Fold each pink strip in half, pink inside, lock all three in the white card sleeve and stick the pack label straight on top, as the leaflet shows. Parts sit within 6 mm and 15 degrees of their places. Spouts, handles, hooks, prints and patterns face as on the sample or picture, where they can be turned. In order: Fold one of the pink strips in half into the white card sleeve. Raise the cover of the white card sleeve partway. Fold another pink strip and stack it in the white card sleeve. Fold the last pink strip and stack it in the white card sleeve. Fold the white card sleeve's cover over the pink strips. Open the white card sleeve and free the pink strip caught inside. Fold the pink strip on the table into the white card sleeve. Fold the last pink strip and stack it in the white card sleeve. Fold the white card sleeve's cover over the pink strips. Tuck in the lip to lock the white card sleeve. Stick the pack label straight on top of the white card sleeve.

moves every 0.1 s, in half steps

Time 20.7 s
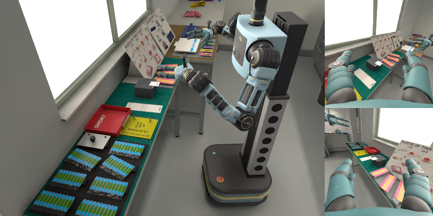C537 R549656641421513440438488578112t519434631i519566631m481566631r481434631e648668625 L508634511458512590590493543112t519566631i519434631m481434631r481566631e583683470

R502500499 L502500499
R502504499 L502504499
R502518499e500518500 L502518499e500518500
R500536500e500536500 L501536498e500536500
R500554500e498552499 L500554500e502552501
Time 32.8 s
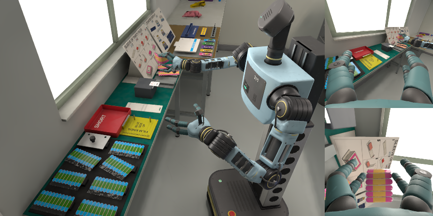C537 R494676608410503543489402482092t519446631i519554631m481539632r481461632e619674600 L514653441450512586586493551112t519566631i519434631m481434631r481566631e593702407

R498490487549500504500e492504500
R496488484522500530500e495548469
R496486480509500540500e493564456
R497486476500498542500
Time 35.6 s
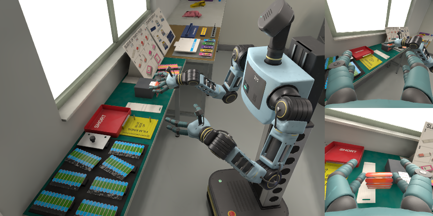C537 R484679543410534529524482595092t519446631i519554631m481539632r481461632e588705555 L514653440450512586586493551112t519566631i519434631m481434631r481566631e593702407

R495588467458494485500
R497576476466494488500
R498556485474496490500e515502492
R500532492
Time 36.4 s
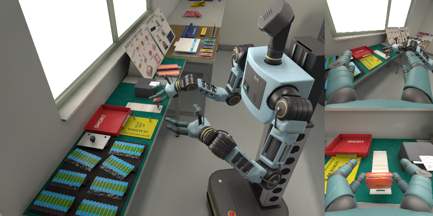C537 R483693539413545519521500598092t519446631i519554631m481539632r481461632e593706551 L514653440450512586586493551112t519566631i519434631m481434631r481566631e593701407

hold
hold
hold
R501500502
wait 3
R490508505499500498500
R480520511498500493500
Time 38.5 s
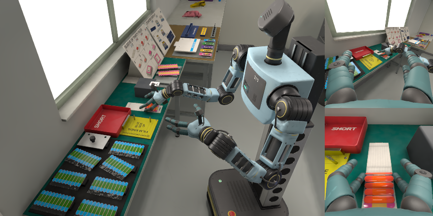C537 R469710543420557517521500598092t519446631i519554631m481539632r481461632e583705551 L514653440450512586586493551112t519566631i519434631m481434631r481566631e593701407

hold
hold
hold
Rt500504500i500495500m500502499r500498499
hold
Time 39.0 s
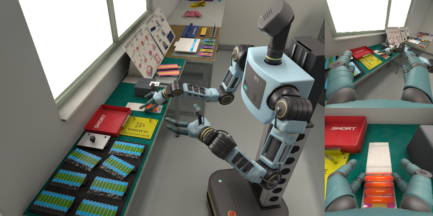C537 R469711543420557517521500598092t519446631i519554631m481539632r481461632e583705551 L514653440450512586586493551112t519566631i519434631m481434631r481566631e593701407

Rt500504500
Rt500504500i500495500
Rm500506500r500493500
Rt500503500
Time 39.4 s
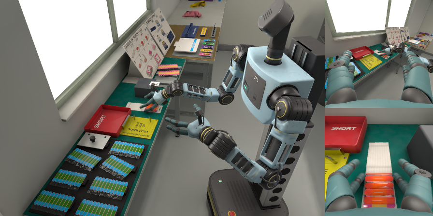C537 R469711543420557517521500598081t519451631i519548631m481542631r481459631e583705551 L514653440450512586586493551112t519566631i519434631m481434631r481566631e593701407

Ri500499500
hold
hold
R499494502496500486500
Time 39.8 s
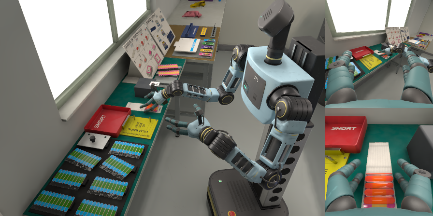C537 R469711543420557517521500598078t519453631i519547631m481546632r481453632e583705551 L514653440450512586586493551112t519566631i519434631m481434631r481566631e593701407

R496488501494500473500
R493484502491500462500
R491482501491500455500
R489484501489500453500
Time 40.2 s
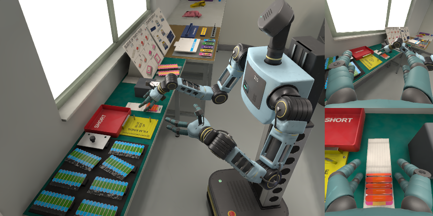C537 R468709543434574514521500598078t519453631i519547631m481546632r481453632e574702550 L514653440450512586586493551112t519566631i519434631m481434631r481566631e593701407

R487486502490500451500
R482492503489500453500
R480494504489500453500
R477498506489500453500
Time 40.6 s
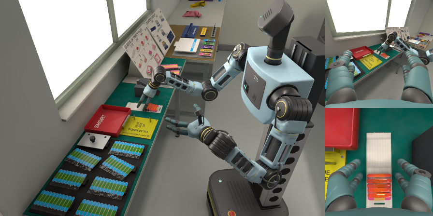C537 R465709544454588510521500598078t519453631i519547631m481546632r481453632e559694547 L514653440450512586586493551112t519566631i519434631m481434631r481566631e593702407

R477500506489500453500
R477502506489500453500
R477506506491500453500
R480512504490500457500
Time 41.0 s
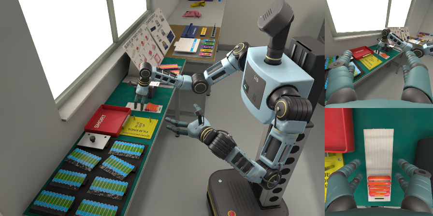C537 R462710545480598504521500598078t519453631i519547631m481546632r481453632e545680546 L514653440450512586586493551112t519566631i519434631m481434631r481566631e593702407

R484520504493500462500
R493526502494500473500
R499526502497500482500
R504518501
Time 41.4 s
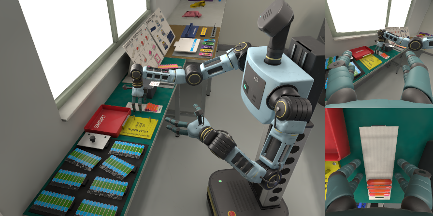C537 R460714545500600500521500598078t519453631i519547631m481546632r481453632e537666545 L514653440450512586586493551112t519566631i519434631m481434631r481566631e593702407

R502510501499500498500
hold
hold
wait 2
Rt500511500i500488500m500489500r500510500
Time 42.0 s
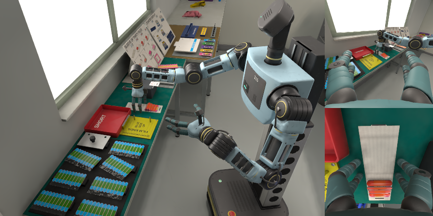C537 R459715545500600500521500598078t519453631i519547631m481547631r481453632e536664545 L514653440450512586586493551112t519566631i519434631m481434631r481566631e593701407

hold
Rt500511500i500488500r500511500
R504502501t500512500i500488500m500489500r500511500
Rt500511500i500488500m500489500r500511500
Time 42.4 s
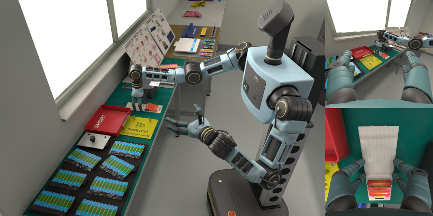C537 R459714545500600500521500598057t519464631i519537631m481538632r481462632e536665545 L514653440450512586586493551112t519566631i519434631m481434631r481566631e593701407

Rt500505500m500489500r500511500
Rt500500499i500499500m500495500r500505500
Rt500502499i500498499m500498499r500502499
Rt500506499i500493499m500493499r500508499
Rt500509498i500488497m500488497r500513497
Rt500511498i500485497m500484497r500516497
hold
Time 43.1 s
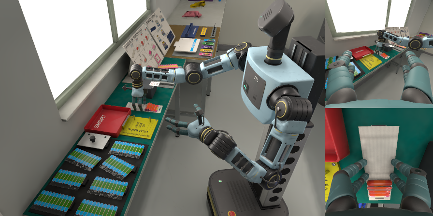C537 R459714545500600500521500598050t519468631i519534631m481534631r481468631e536665545 L514653440450512586586493551112t519566631i519434631m481434631r481566631e593702407

hold
hold
R506498502502500513500
R508494500506500527500
R513490500509500540500
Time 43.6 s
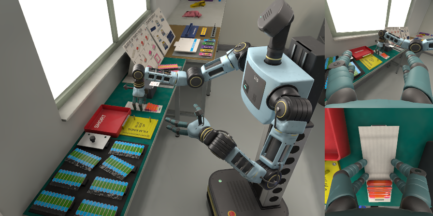C537 R460714545491600502521500598050t519468631i519534631m481534631r481468631e539670545 L514653440450512586586493551112t519566631i519434631m481434631r481566631e593702407

R515488498509500545500
R517488499511500547500e570590511
R518488497511500547500
R518490497510500549500
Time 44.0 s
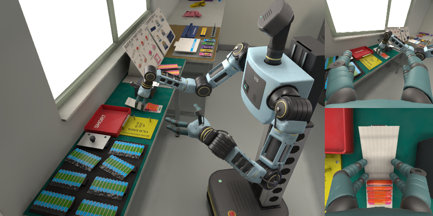C537 R461712545465593508521500598050t519468631i519534631m481534631r481468631e550686546 L514653440450512586586493551112t519566631i519434631m481434631r481566631e593702407

R518490497510500549500
R517492499510500549500
R518492497510500549500
R518494497510500549500
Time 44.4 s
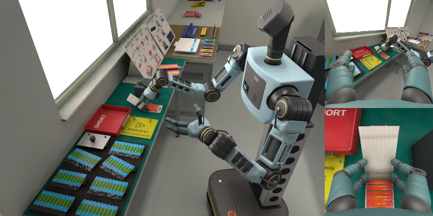C537 R463710544444582512521500598050t519468631i519534631m481534631r481468631e563697548 L514653440450512586586493551112t519566631i519434631m481434631r481566631e593702407

R518494497510500549500
R520496498510500549500
R520498498510500549500e580530518
R520498498510500549500
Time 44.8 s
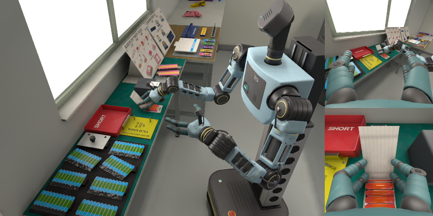C537 R465709544424563517521500598050t519468631i519534631m481534631r481468631e576703550 L514653440450512586586493551112t519566631i519434631m481434631r481566631e593702407

R518500497510500549500
R518502495510500549500
R518502495511500547500
R518502495509500545500
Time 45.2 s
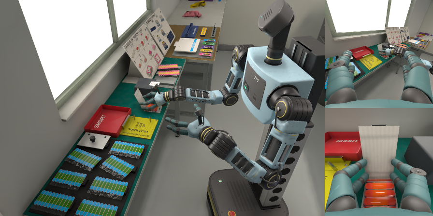C537 R467709544410538520522500598050t519468631i519534631m481534631r481468631e589706550 L514653440450512586586493551112t519566631i519434631m481434631r481566631e593702407

R518504497509498538500
R513502498504498526500
R507502498503500511500
R500500500498500493500
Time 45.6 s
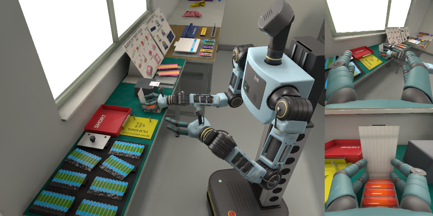C537 R469709543405522521521500598050t519468631i519534631m481534631r481468631e596707547 L514653440450512586586493551112t519566631i519434631m481434631r481566631e593702407

R493498502494500477500e467494526
R488498505492500464500
R488498505490500457500
R486498504491500455500
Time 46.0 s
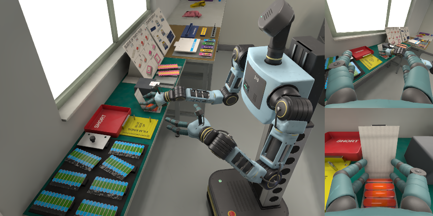C537 R467709544411541520522500598050t519468631i519534631m481534631r481468631e589706551 L514653440450512586586493551112t519566631i519434631m481434631r481566631e593701407

R489498503491498455500
R489498503492498458500
R491500501492500464500
R494498500494500477500
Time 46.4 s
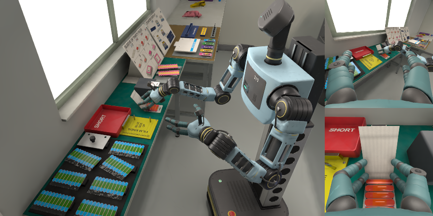C537 R465709544422560517521500598050t519468631i519534631m481534631r481468631e578703551 L514653440450512586586493551112t519566631i519434631m481434631r481566631e593701407

R498498499497500489500
R500498500
hold
hold
Rm500485497
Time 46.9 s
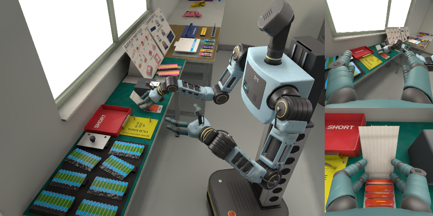C537 R465709544425564516521500598050t519468631i519534631m481534631r481468631e575702550 L514653440450512586586493551112t519566631i519434631m481434631r481566631e593701407

Rt500505500i500491499m500491499r500508499
Rt500494500i500504500m500504500r500495500
Rt500486500i500512500m500512500r500486500
Rt500484500i500514500m500514500r500484500
Rt500489500r500488500
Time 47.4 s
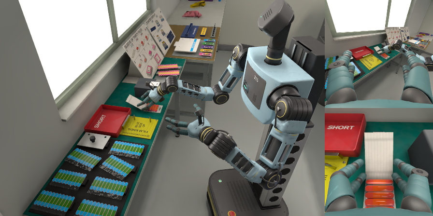C537 R465709544425564516521500598069t519457631i519541631m481541631r481459632e575702550 L514653440450512586586493551112t519566631i519434631m481434631r481566631e593701407

Rt500496500i500506500m500506500
Ri500502500
hold
hold
R509482499t500497500i500503500m500503500r500497500e498500508
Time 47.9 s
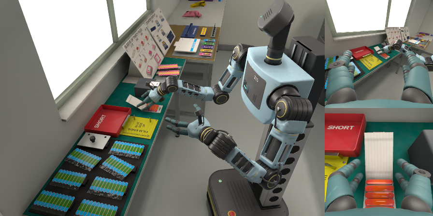C537 R465709544425564516521500598078t519453631i519547631m481547631r481453632e575702550 L514653440450512586586493551112t519566631i519434631m481434631r481566631e593701407

R518462497499498502500
R531432495499496502500
R542412498499494502500
R554410523501492502500
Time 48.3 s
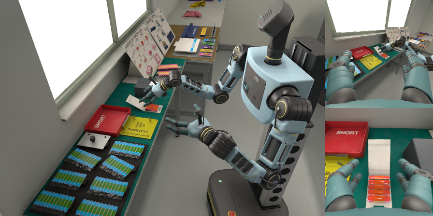C537 R469700543424564515519500598083t519450631i519549631m481550632r481451632e575703551 L514653440450512586586493551112t519566631i519434631m481434631r481566631e593702407

R559422553501492502500
R561446588501492502500e535502557
R560468610499492502500e549502565
R559482622499492502500e557500566
